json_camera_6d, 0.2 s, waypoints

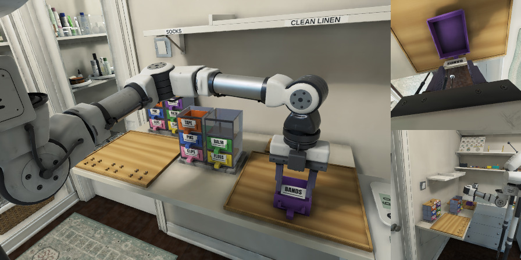R 227 134 529, 8 90 42, 89 13 -43, 53. Base. Camera 456, -8 -91 -42
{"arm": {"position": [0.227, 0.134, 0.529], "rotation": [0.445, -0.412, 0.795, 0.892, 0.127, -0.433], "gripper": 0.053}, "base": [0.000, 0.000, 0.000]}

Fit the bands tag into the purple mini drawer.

{"arm": {"position": [0.228, 0.140, 0.533], "rotation": [0.445, -0.412, 0.795, 0.892, 0.127, -0.434], "gripper": 0.048}, "base": [0.000, 0.000, 0.000]}
